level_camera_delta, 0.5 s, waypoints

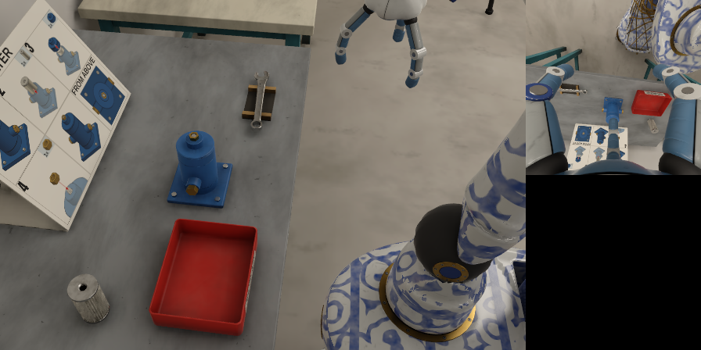R 199 522 704, 0 100 0, -50 0 -87, 122, tips 0 -69 147, 60 35 147, -60 35 147. Base. Camera 861, 0 76 65, 100 0 0

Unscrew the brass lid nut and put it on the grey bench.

R413529502501615500468t500513500i483490500m517490500 B500500500
